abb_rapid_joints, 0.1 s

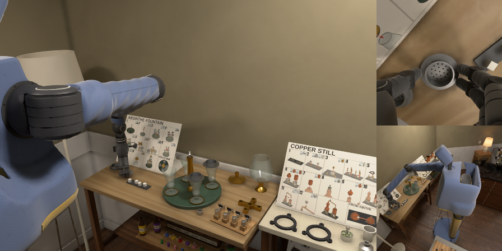R joints 84 2 -115 68 -64 3 -53, 831 107 30, 0 0 -100, -86 -51 0, 68, tips 0 -46 176, 15 44 178, -15 45 178. Torso joints 905. Base. Camera -539 -864 891, 87 36 -35, 36 -93 -6
MoveAbsJ [83.9,2.3,-115.1,67.5,-64.4,3.5,-53.4], vmax, fine, tool0;
g_MoveTo 67.7;
Set_thumb [0.0,-45.9,176.3];
Set_index [15.2,44.0,178.4];
Set_middle [-15.2,44.6,177.9];
Set_torso [904.9];
Set_base [0.0,0.0,0.0];

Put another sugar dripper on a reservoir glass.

MoveAbsJ [83.8,2.3,-115.1,67.4,-64.4,3.5,-53.4], vmax, fine, tool0;
g_MoveTo 63.6;
Set_thumb [0.0,-41.9,176.3];
Set_index [15.2,40.0,178.4];
Set_middle [-15.2,40.6,177.9];
